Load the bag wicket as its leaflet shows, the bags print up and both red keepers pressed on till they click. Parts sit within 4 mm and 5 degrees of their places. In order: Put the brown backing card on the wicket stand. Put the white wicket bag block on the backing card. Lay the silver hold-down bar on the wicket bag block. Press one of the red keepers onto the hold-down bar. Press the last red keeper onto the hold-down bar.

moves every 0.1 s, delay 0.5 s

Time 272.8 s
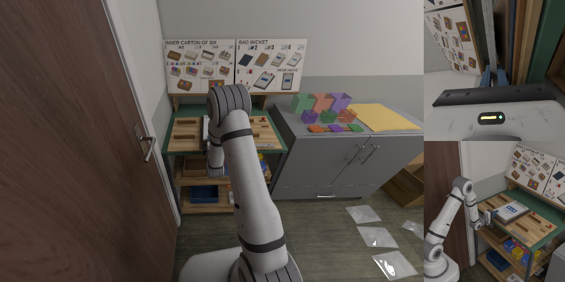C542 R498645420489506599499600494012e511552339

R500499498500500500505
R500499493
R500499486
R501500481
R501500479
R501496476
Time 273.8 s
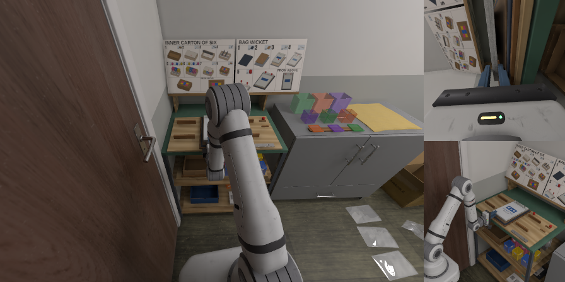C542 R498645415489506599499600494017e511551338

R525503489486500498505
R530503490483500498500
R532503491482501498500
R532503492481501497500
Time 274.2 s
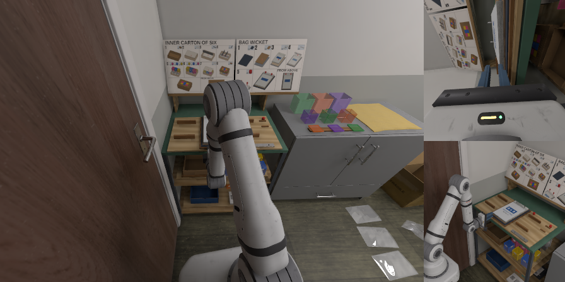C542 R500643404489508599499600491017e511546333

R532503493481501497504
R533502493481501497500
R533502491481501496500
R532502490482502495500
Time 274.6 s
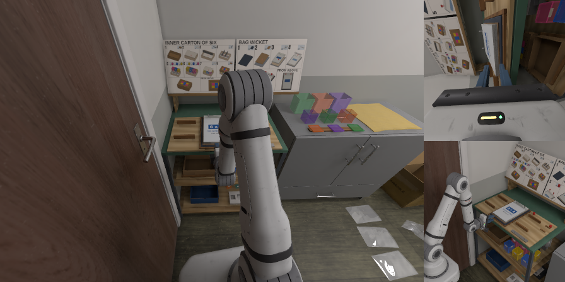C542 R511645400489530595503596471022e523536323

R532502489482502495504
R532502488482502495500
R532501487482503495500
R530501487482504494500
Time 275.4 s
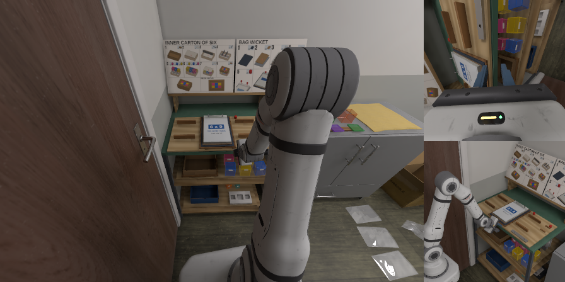C542 R538646392498573569509568428030e535525304

R529500488484505491504
R528500489484505490500
R527499489485504490500
R526499489486504490500
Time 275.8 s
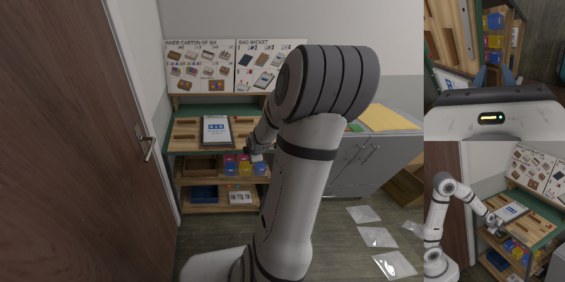C542 R552647386511589544511543411034e538524302

R524499489487504491500
R518499491490504493500
R511500494493502495503
R505500497497501497500
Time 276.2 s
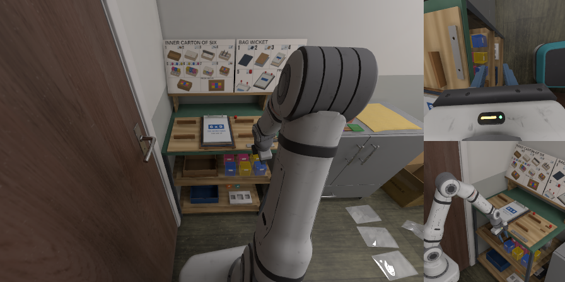C542 R565647381526594521508520402038e539525305

hold
hold
hold
hold
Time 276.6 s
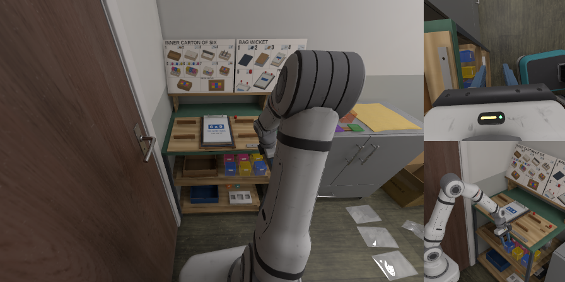C542 R574646376537593503504502400038e540527310

B502500500
B510500500
B521500500
B530500500
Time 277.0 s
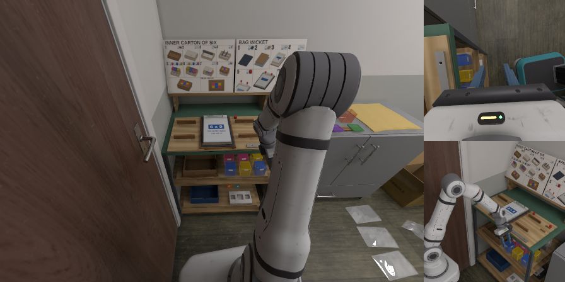C542 R575646376539592502503501400041e540528310

B537500500
B543500500
B545500500
B543500500
B538500500
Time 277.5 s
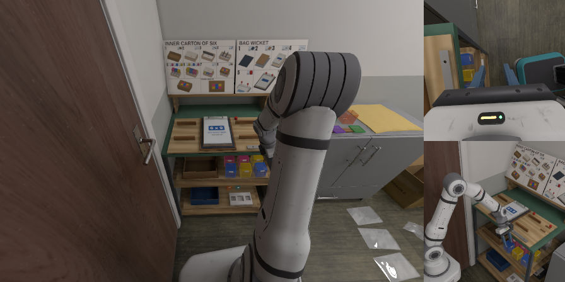C542 R574646376539592502503501400041e540528312

B531500500
B522500500
hold
hold
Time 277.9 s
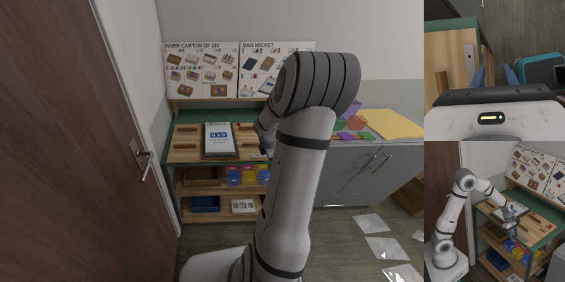C542 R575646376539592502503501400041e540528310

R500499498500500500500
R500500500
hold
hold
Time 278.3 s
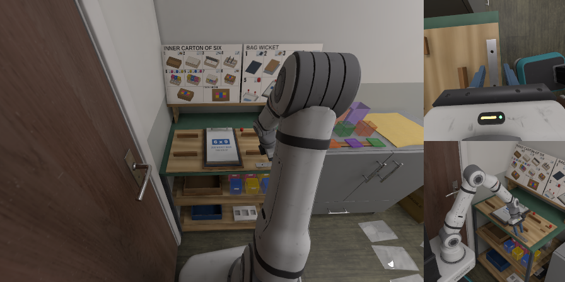C542 R575646376539592502503501400041e540528310

hold
hold
R500502499500500500495
R500505499500501500500
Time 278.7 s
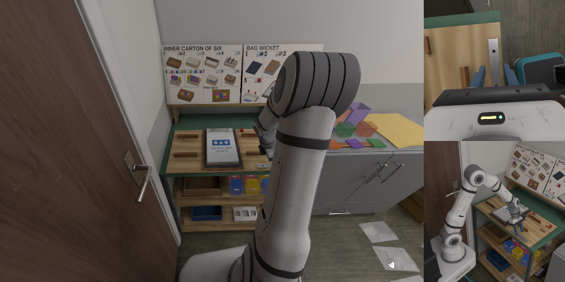C542 R574646376539592502503500400041e540528310

R500508499
R500509499
R500509499
R500509500
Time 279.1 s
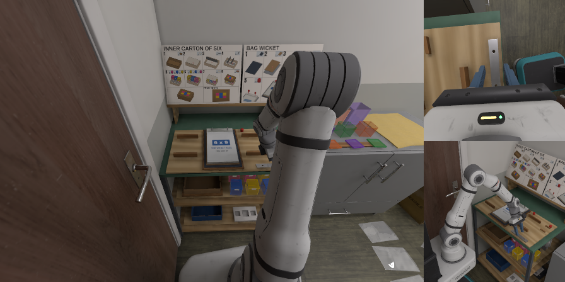C542 R574647376539592502503500400041e540528310

R500506500
hold
hold
R500499500500500500464
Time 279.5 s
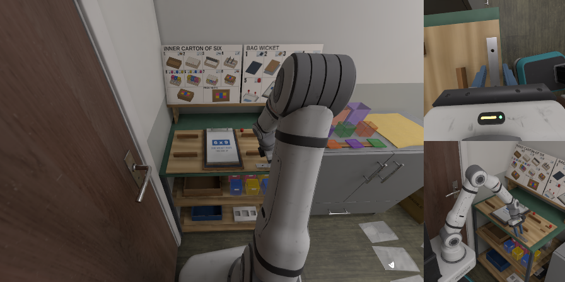C542 R575650375539592501502500400036e541529313

hold
R500500500
hold
hold
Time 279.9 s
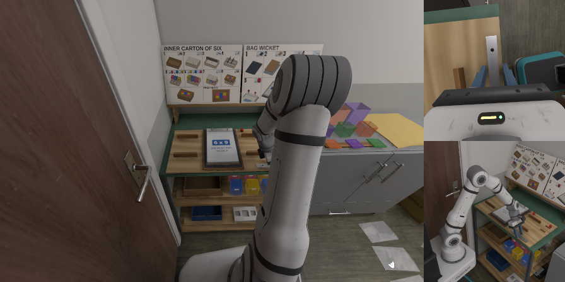C542 R575652376539592501502500400036e541530314

hold
hold
hold
R500494500
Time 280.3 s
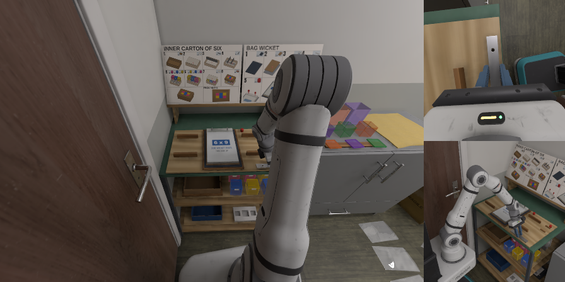C542 R575652376539592501502500400023e541530314

R500485500
R499474501
R496467505
R486472516
R474482527
R468493535
R466498537
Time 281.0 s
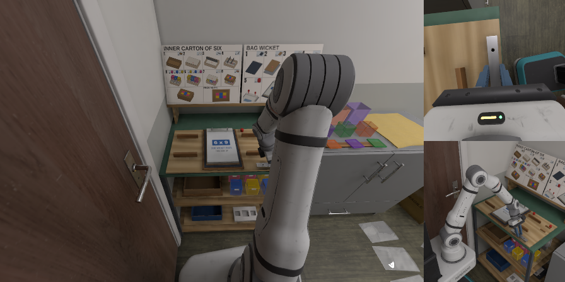C542 R574649375539592501502500400023e541528312

R466500536
R465500536
R465500536
R465501537
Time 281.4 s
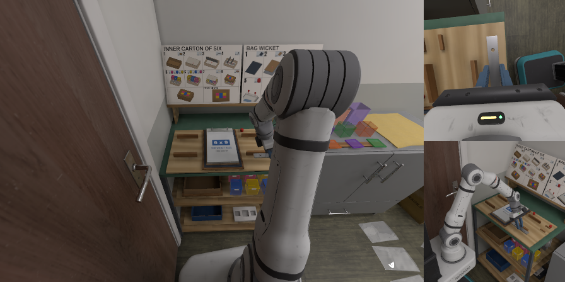C542 R568638382539592501502500400023e537527309

R466501537
R466500536
R466500536
R466500536
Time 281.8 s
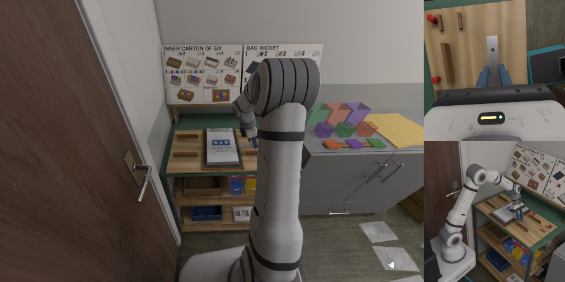C542 R554637398539592501502500400023e532533320

R465500537
R466500536
R469501532500500499500
R474501528
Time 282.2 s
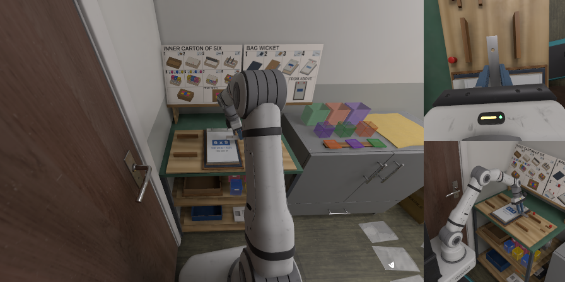C542 R537637415539592501502500400023e523544334

R481503520
R489504512
R495503505
R498501502
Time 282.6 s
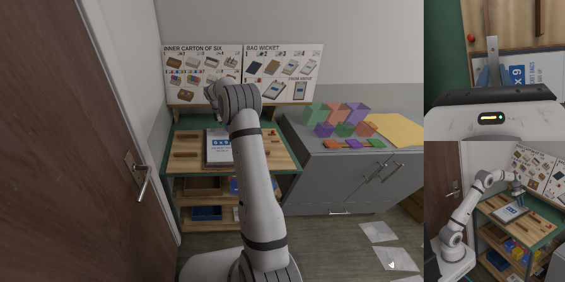C542 R524637429539592501502500400023e518554343

hold
hold
hold
hold
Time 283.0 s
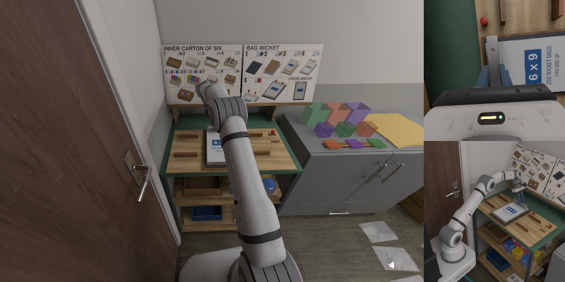C542 R515638438539592500502500400023e513566350

hold
hold
hold
R500499501
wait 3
R499503499
R499507499500499501500
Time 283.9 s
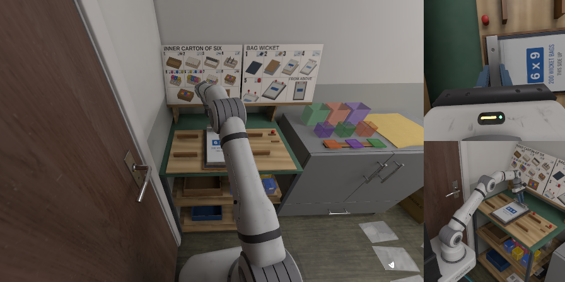C542 R514639439539592501502500400023e512567350

R499510500
R500510500
R500510500
R500508500
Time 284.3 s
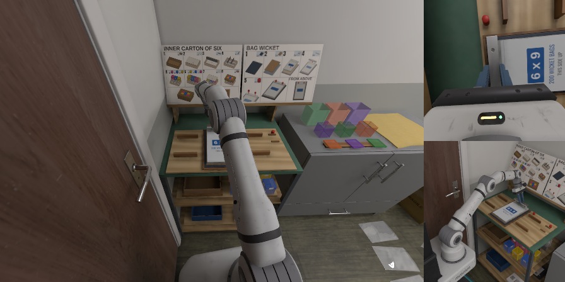C542 R514639439539592501502500400023e512567351

R500505500
hold
hold
hold
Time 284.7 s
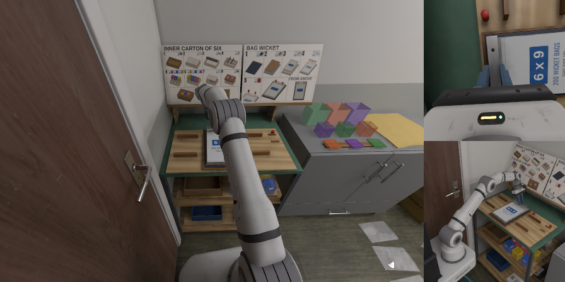C542 R514644439539592501503500400023e512568351

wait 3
R500500500500500500510
R500500500500500500509
hold
R500500499
R500497499
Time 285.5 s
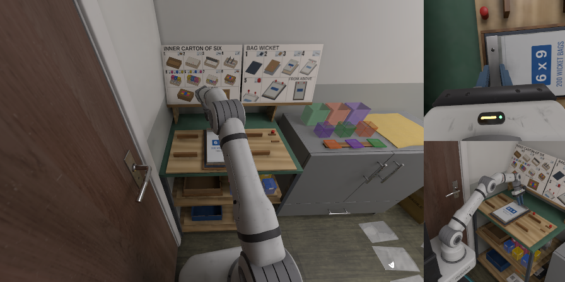C542 R514645439539592501503500400023e512569351

R500491500500499500500
R503484500500496500500
R508478501500493501500
R519481501501489501500
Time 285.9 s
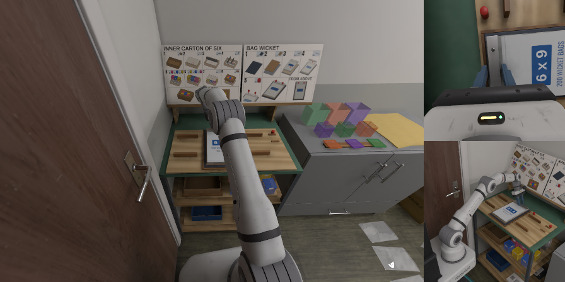C542 R514645439539592501503500400032e512569351

R531490501501485500500
R539497500501483500500
R543499501500482500500
R543499501500482499500
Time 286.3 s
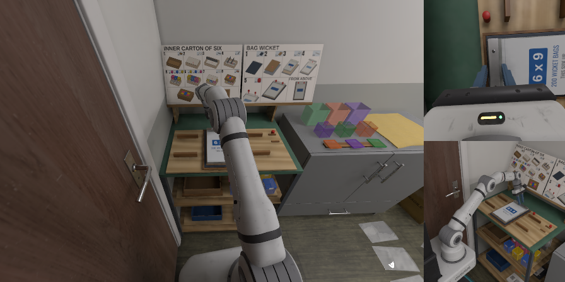C542 R515640439538592503507500400032e513567350

R543499501501482499500
R542500500501482500500
R543499500501482500500
R542499501501482499500
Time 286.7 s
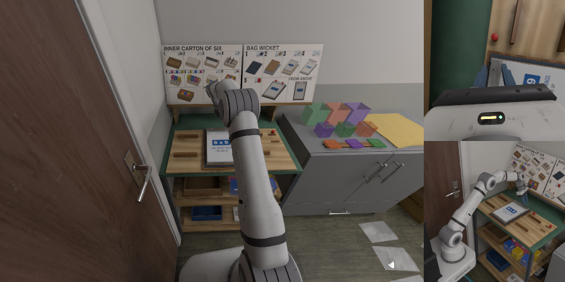C542 R529637440536592512529501404032e519558346

R542499501501482499500
R542499501501482500500
R542500500501482500500
R542500500501482499500
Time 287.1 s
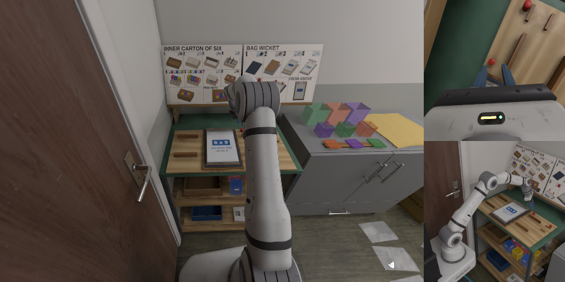C542 R547637440532592522554502416032e529551341

R542500500501482499500
R541501500501482499500
R539504500501482499500
R532510500501483499500
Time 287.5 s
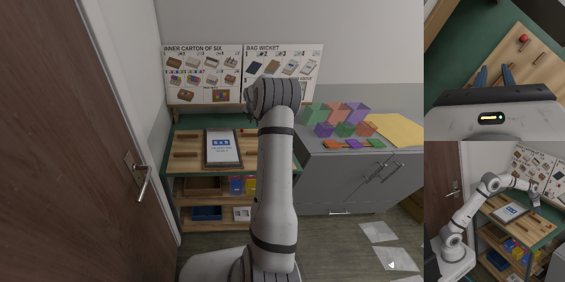C542 R568636441524591533577502436032e542547337

R523518500502486498500
R514519500502490498497
R507516500501493498497
R504510500501496499497
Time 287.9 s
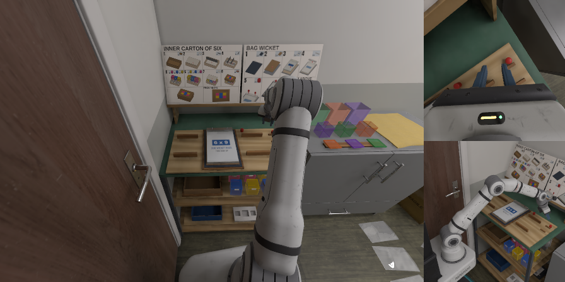C542 R583637441517591539590502456032e550547336

R501504500
R500501500
R500500500
hold
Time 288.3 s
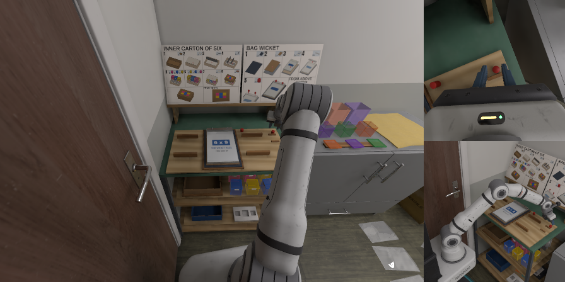C542 R592644441511589543597501474029e557551337

hold
hold
hold
R499501500500497500500
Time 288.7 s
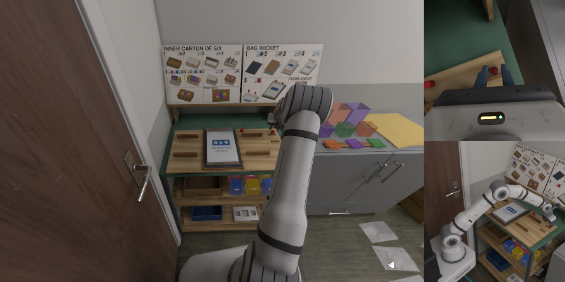C542 R593646441511589544597500476029e559552338

R499502500500494500500
R500504499500493499500
R500506499500494499500
R499509499
R500511500
R500507500
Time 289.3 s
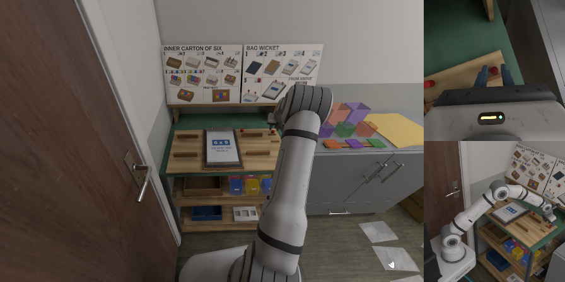C542 R593646441510589545598500478029e559552338

hold
R500499499
R500500499500499500471
R500500500
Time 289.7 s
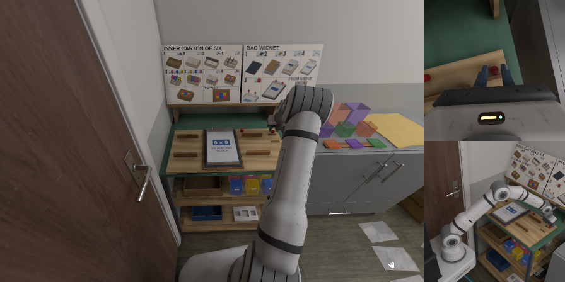C542 R592649441507589545599499486029e560553339

hold
hold
hold
hold
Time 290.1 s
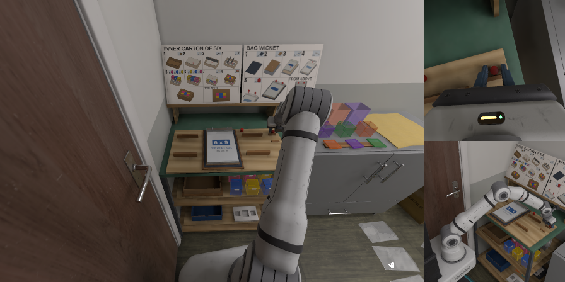C542 R592651441507589545599499486029e560554339

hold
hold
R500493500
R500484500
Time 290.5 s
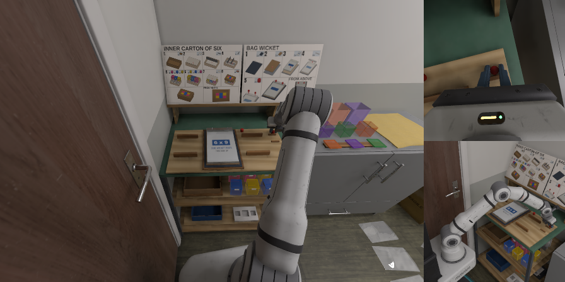C542 R592651441507589545599499487019e560554339

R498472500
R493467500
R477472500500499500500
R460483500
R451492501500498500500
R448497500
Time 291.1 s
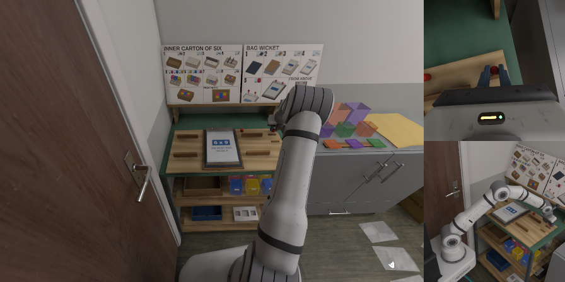C542 R592644441507589545599499486019e559551337

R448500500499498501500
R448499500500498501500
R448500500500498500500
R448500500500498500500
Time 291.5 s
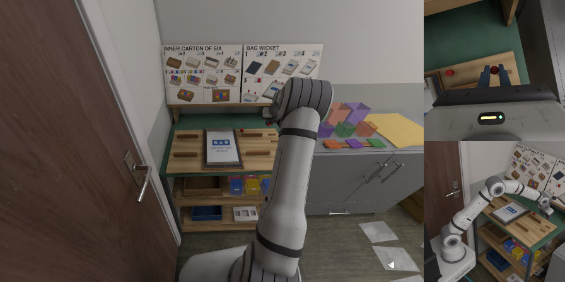C542 R580636441507589545599499488019e554546334

R448500500500498500500
R449499500500498501500
R452499500500498501500
R459501500500498500500
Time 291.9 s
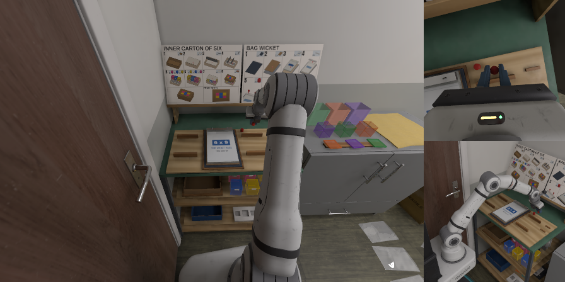C542 R558636441505589545600500490019e544543332

R471504500
R483506499
R492505500
hold
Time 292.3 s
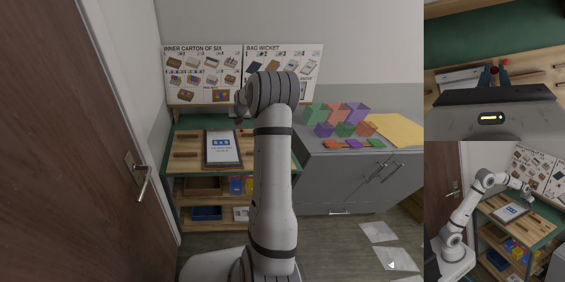C542 R536636441504589545600500493019e534542332

hold
hold
hold
hold
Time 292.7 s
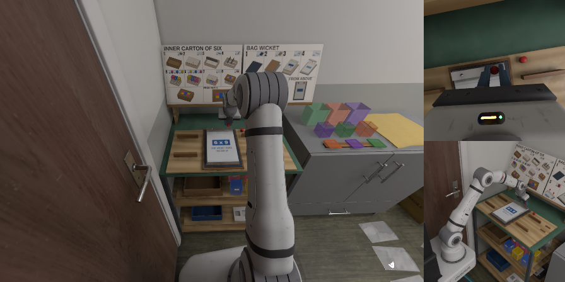C542 R524638441503589545600499494019e528543333

hold
R500503498
R500506498
R500509499
R500509499
R500508499
R500508499
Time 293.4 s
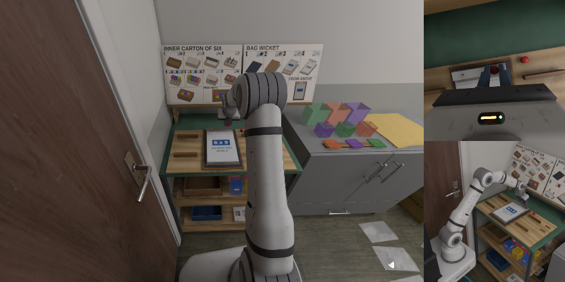C542 R524638441503589545600499494019e528543333

R500508499
R500508499
hold
hold
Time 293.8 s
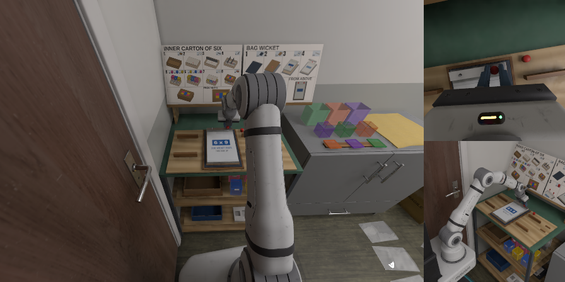C542 R524641440503589546600500494019e528543334

R500503499
R500499499
R500498499
hold
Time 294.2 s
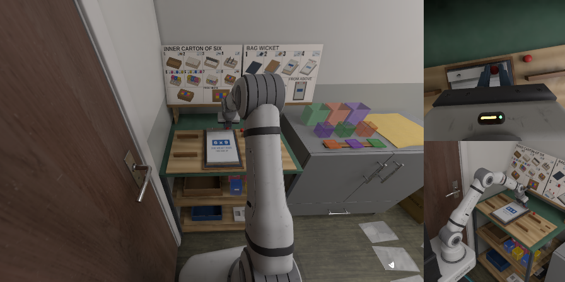C542 R524642441503588547600500494019e528544335

hold
R500499500500499500510
hold
R500494500
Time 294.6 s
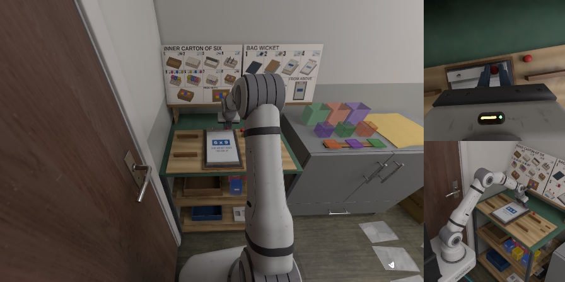C542 R524642441503589546600500494019e528544334

R502487501
R512485502
R524487504
R538494506499501500500
R545502508
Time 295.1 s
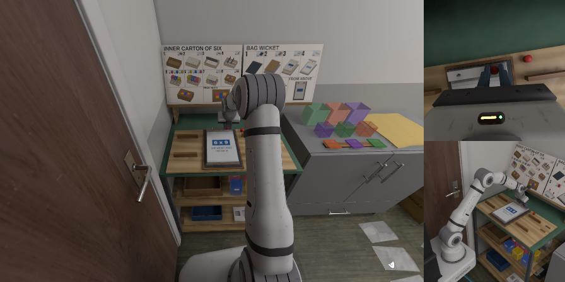C542 R524642441502589546600500495019e528544334

R539514506
R526522504
R515521502
R508516501
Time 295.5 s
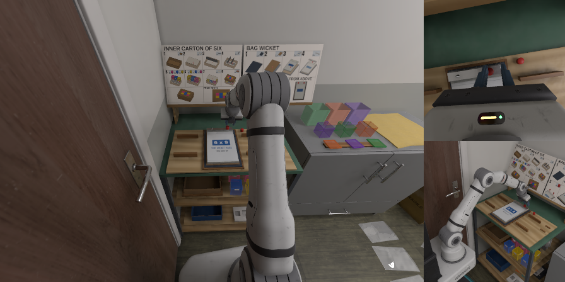C542 R531637442503589545600500495029e533543333

R503508500500500500500
R501503500
hold
hold
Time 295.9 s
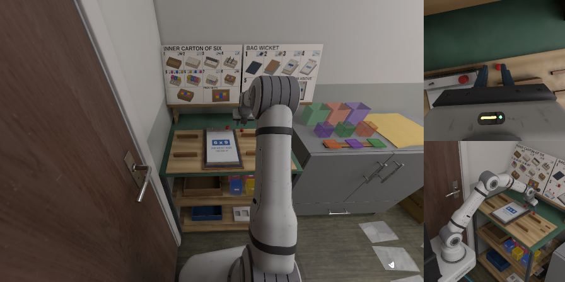C542 R545642444503589545600500494029e538546337

hold
hold
hold
R499503500
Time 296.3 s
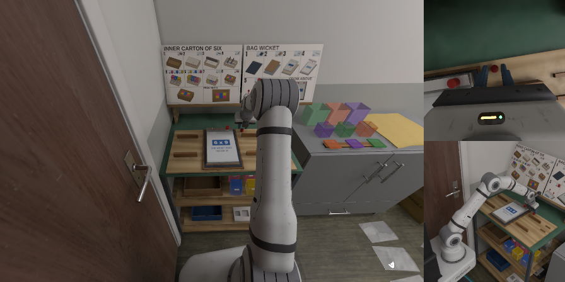C542 R547646445503589545600500494029e539548339

R499507501
R499510500
R500510500
R500507500
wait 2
R500499499500500500471
